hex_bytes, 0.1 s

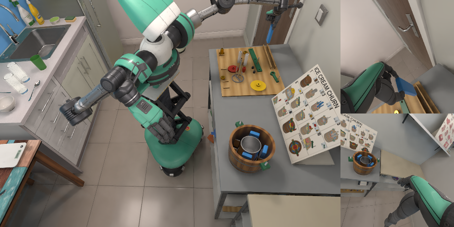R -117 573 378, 0 100 0, 83 0 -56, 96, tips 15 -12 123, 21 106 124, 4 106 125, -13 107 122, -28 104 102. L 593 803 1276, 0 100 1, -9 1 -100, 24, tips 15 -20 124, 16 -73 125, 7 -45 63, -10 -42 56, -22 -42 51. Base. Camera 1004, -10 80 60, 99 13 0

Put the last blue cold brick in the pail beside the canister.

8008008008008008000008008008008008008008008008008008008008008008008007FE79D800800800E8B800800800800800800800800800800800800800800800800800800
